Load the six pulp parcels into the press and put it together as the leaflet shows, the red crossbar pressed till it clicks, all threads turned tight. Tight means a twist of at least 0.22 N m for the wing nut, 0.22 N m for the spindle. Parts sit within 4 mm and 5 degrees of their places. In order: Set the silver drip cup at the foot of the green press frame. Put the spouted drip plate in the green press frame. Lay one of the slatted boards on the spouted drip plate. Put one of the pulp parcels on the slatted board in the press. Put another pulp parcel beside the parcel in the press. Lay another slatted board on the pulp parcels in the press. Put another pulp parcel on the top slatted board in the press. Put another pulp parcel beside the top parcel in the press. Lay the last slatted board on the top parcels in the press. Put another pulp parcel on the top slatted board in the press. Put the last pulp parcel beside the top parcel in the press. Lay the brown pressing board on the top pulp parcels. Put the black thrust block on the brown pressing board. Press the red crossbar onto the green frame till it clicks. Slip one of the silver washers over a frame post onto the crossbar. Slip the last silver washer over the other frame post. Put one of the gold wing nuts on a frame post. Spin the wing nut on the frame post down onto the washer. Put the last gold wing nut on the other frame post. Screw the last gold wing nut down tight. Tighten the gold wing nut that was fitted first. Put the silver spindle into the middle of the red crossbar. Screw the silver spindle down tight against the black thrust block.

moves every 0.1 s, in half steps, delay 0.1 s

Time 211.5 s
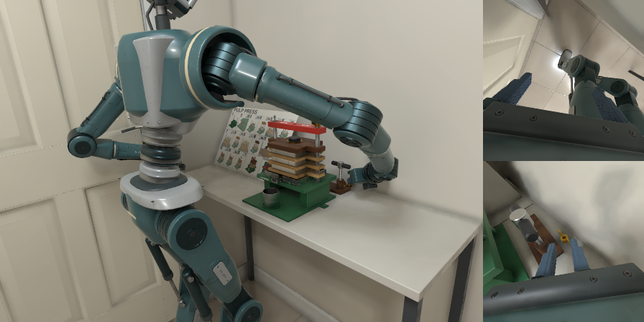C517 R595608515489550586599500513026e561537419 L425635540504599491583492445110e363556507

R501514526
R499512522
R497510520
R498508512
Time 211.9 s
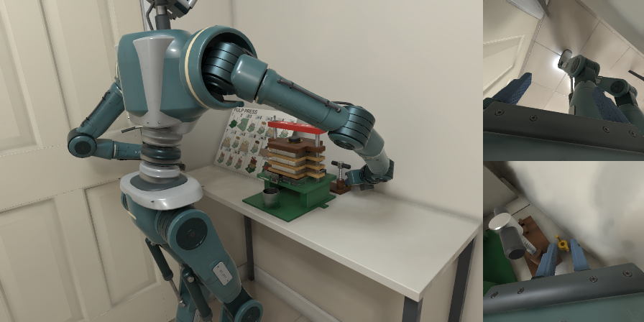C517 R595611521489550586599500513026e560541427 L425635540504599491583492444110e363556507

R500502504
hold
R500498500500500500474
hold
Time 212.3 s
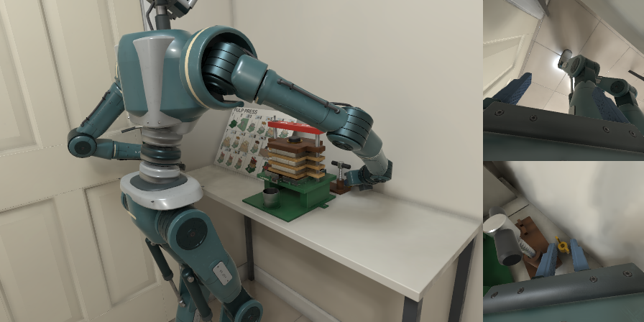C517 R595611522489550586599500513026e560541428 L425635540504599491583492445110e363556507

R500500500
hold
hold
hold
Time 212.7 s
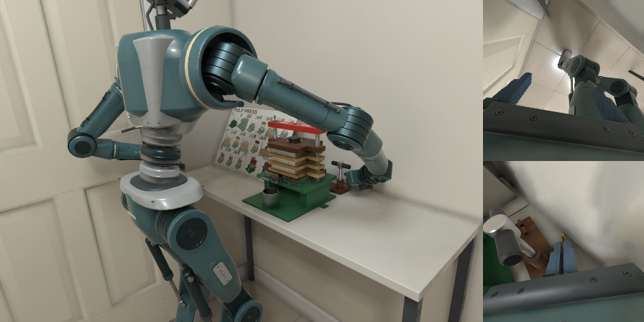C517 R595611522489550586599500513003e560541428 L425635540504599491583492445110e363556507

hold
hold
R504490490
R509482476
R511478456e511478464
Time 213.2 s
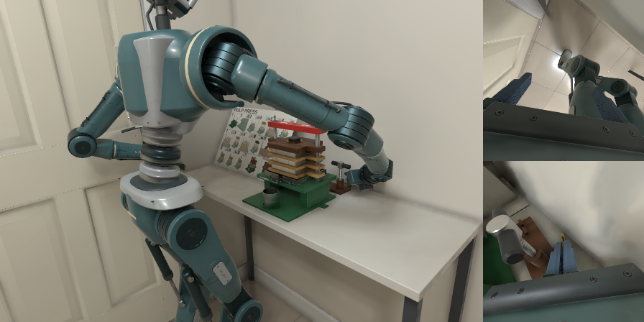C517 R595610520489550586599500513003e560541428 L425635540504599490583492445110e363556507

R508484440e507478454
R508488426
R504494416
R503498410
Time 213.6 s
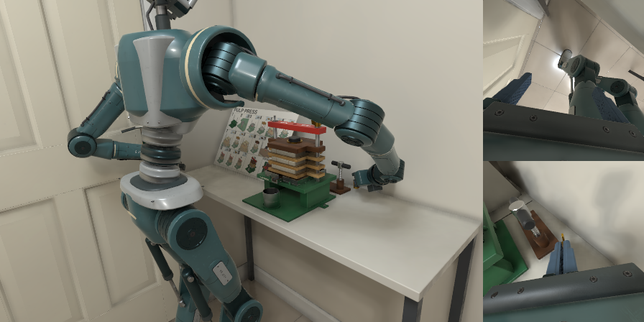C517 R597607507489550586599500513003e561536417 L425635540504599490583492445110e363556507

R500502414
R502502430
R501502450
R501502474
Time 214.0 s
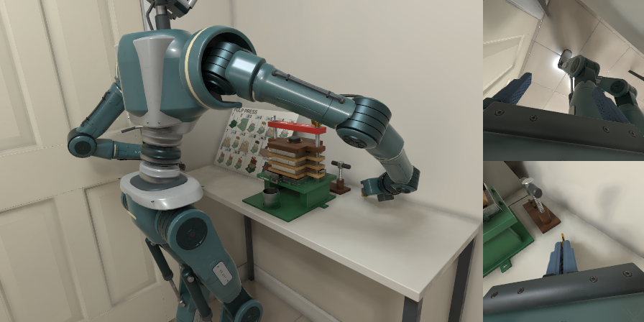C517 R597607489489550586599499513003e558533404 L425635540504599491583492445110e363556507

hold
R500500500
hold
R500502500
R500508500
R498516500
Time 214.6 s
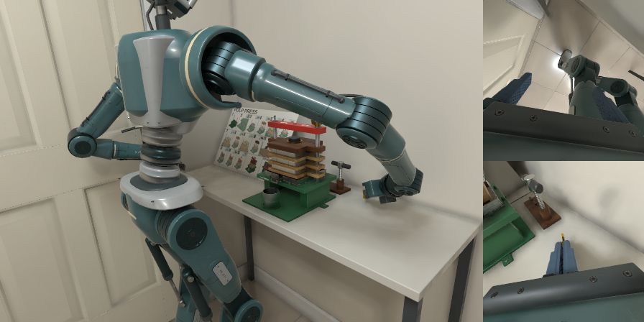C517 R598607488489550586599500513003e558533403 L425635540504599491583492445110e363556507

R500520500
R500520500500498500527
R500514500
hold
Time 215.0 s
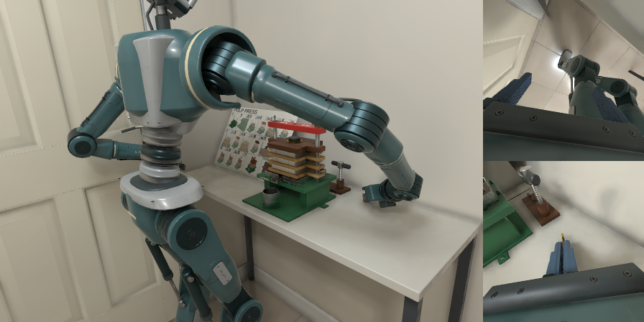C517 R597611488489550586599500513005e558536406 L425635540504599491583492445110e363556507

hold
hold
hold
hold
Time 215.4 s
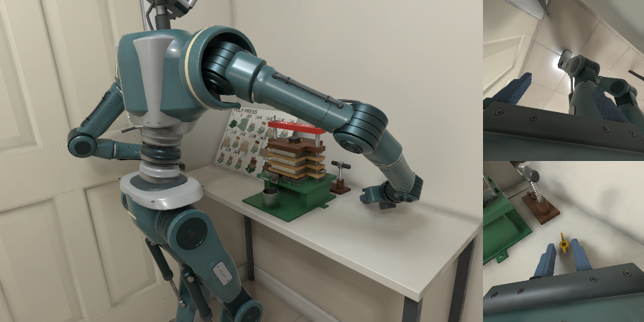C517 R597612488488550586599500514030e557537406 L425635540504599491583492445110e363556507

hold
R500478490496500500510
R500460484490496500500
R500468488480492497500
R498488500470488495500
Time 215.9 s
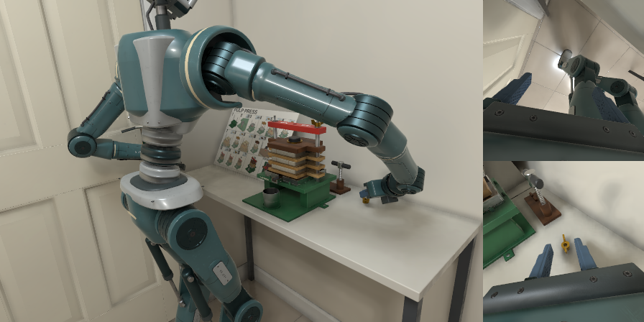C517 R597607485487554583599500515040e558532403 L425635540504599491583492444110e363556507

R498498506466486493500
R496500506464486491500e523456527
R496500506464486491500
R498500506466486491500
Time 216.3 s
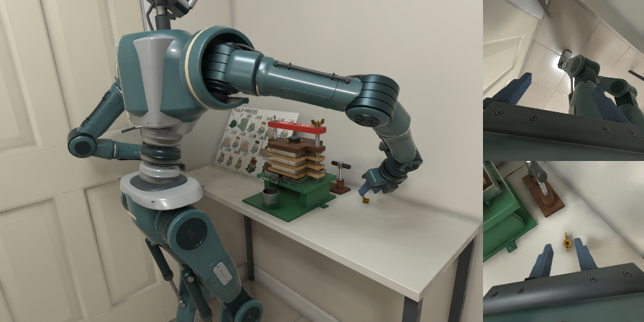C517 R596606487483574565597500525040e563523406 L425635540504599491583492445110e363556507

R498502506466486489500
R498500504464486487500
R500498504464486487500
R500498504466486487500
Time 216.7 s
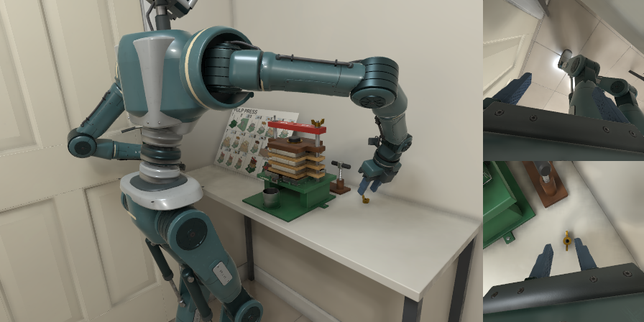C517 R596606488484589542594500535040e567516415 L425635540504599491583492445110e363556507

R500498504466486487500
R500498506468486485500e507480548
R500498506468486483500e505490546
R500498506470488483500
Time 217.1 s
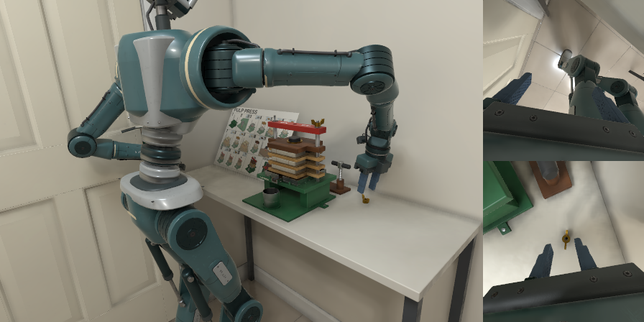C517 R595606489491598517589500545040e569510425 L425635540504599491583492445110e363556507

R502496506476490487500e501500534
R502496504482492489500e499510518
R500500500490496494500
hold
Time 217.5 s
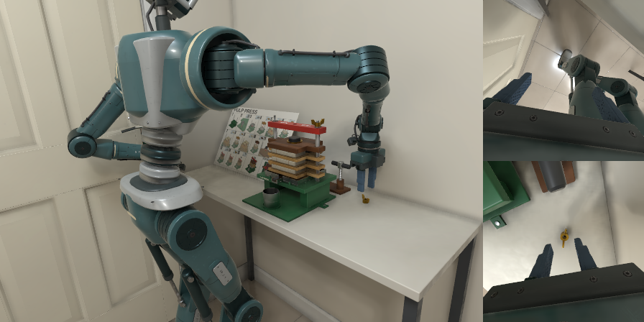C517 R596606490500600501586500551040e569510432 L425635540504599490583492445110e363557507

R500500500
hold
R500502500500500500496
R500518502
R500534504
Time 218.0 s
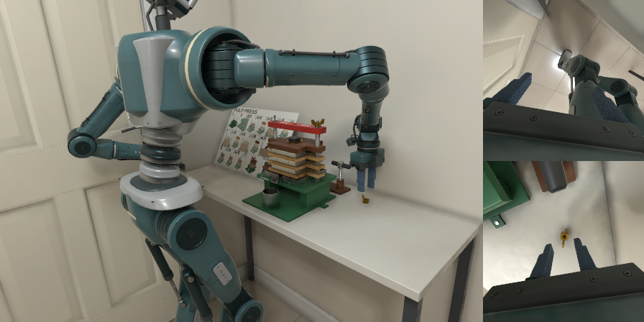C517 R596606490500600500586500551036e569510433 L425635540504599491583492445110e363557507

R500538504
R502534502
R500530500
R500526500
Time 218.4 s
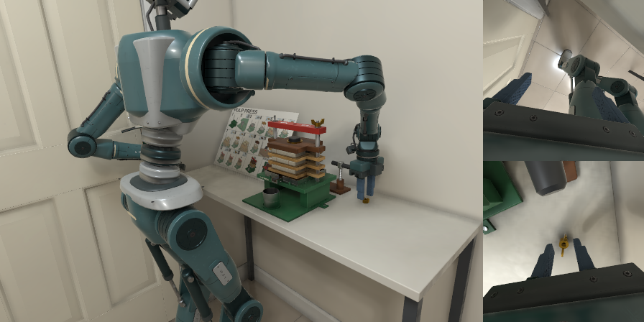C517 R596615490500600500586500551036e568516436 L425635540504599491583492444110e363557507

R500516500
R500506500
hold
R500500500500500500464
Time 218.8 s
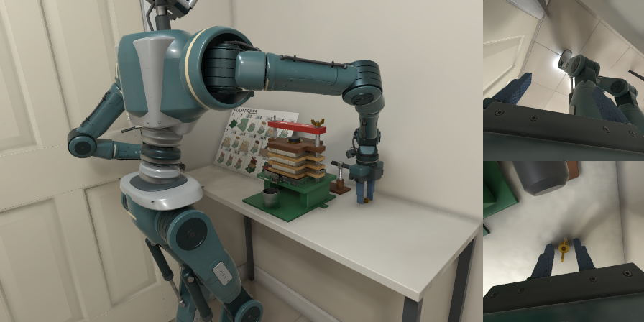C517 R596617490500600500586500551036e568517437 L425635540504599491583492444110e363557507

hold
hold
hold
hold
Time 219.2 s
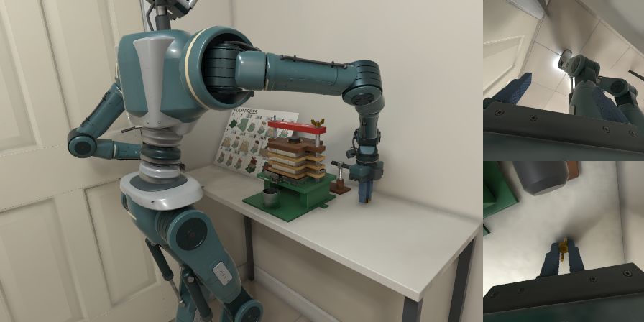C517 R596617490500600500586500551016e568517437 L425635540504599491583492445110e363557507

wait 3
R496474504500498500500
R492448508
R481426517500496500500
R467416525500492502500
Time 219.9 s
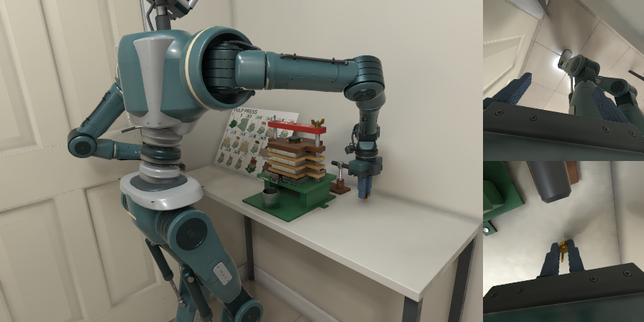C517 R595609492501600500585499552016e569511435 L425635540504599491583492445110e363557507

R461410533498490502500
R459410533498488500500e500446502
R457408537500488500500e498444502
R457410535500490502500
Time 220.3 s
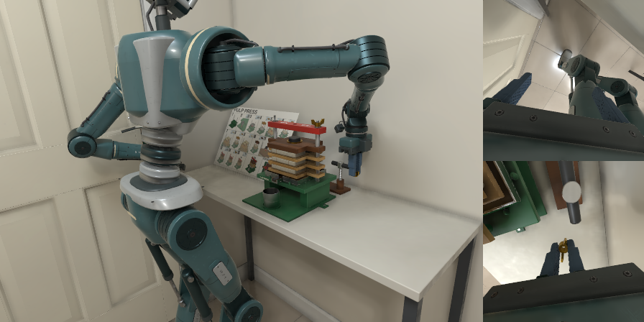C517 R586590499501600500581499559016e569500434 L425635540504599490583492445110e363557507

R457410535500490502500
R459410537500488500500
R455412537500488500500
R453414537500490500500
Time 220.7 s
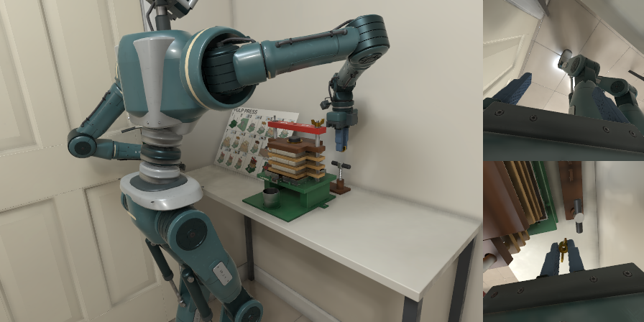C517 R577570506500600500576499565016e568491436 L425635540504599491583492445110e363557507

R445418536500490502500
R437424534500492502500e487456528
R427436534500494500500
R419444534500494500500
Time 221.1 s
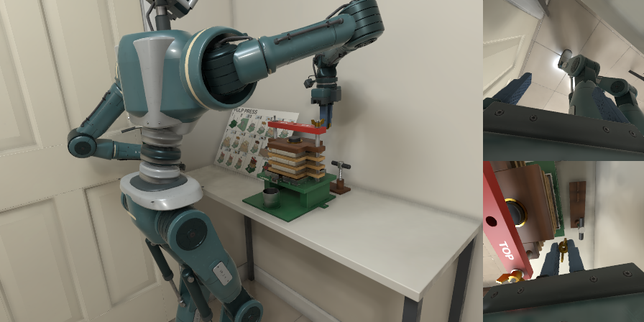C517 R566555513500600500571500570016e566484439 L425635540504599491583492445110e363556507

R413458532
R407466531500496500500
R405474529
R411480527e477474547
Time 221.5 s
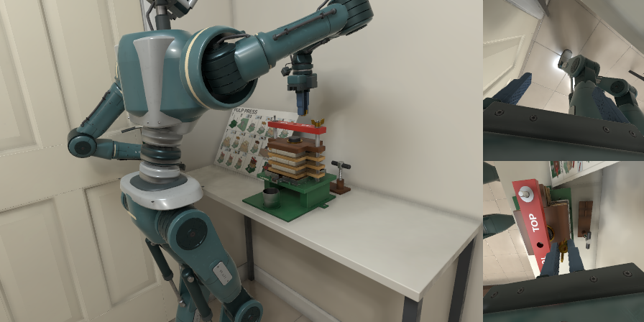C517 R547545520500600500569500573016e563477448 L425635540504599491583492444110e363556507

R427488524
R447494519
R472498509500498502500
hold
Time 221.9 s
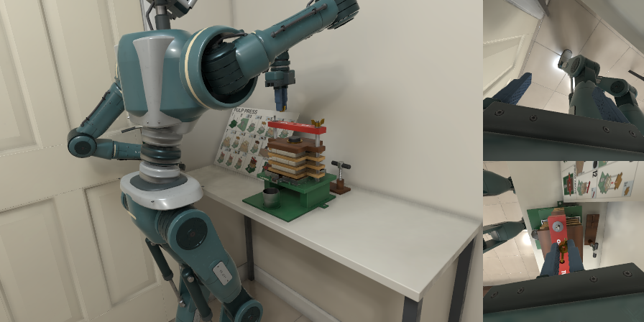C517 R531542525500600500568500573016e558473456 L425635540504599490583492444110e363556507

hold
hold
R488504512
R477508519
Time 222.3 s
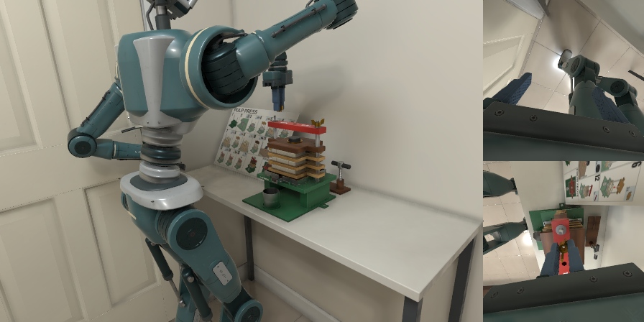C517 R530542525500600500568500573016e558473457 L425635540504599491583492445110e363556507

R479510517
R488512510
R496514502
R502512496
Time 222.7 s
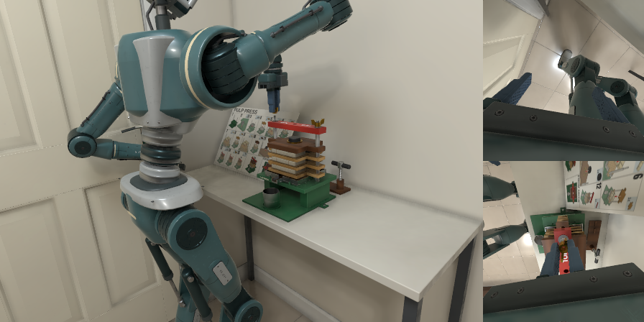C517 R526544528500600500568500573016e557474462 L425635540504599491583492445110e363556507

R502510496
R500510500
R500508502
hold
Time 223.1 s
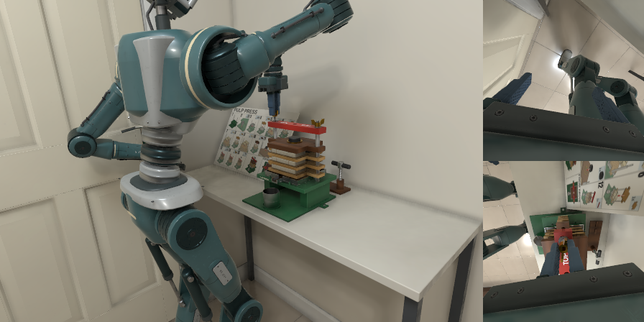C517 R526546528500600500568500573016e557475462 L425635540504599491583492445110e363556507

hold
R500506500
R500512500
R500514500
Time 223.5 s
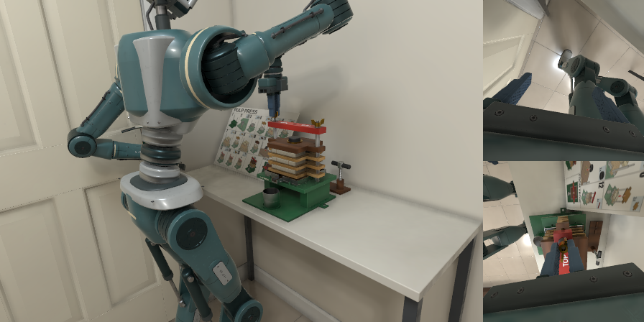C517 R526548528500600500568500573016e557476462 L425635540504599491583492445110e363556507

R500510500500506500500
R502506502502532500500
R502506502500560500500e492484502
R502504502500586500500
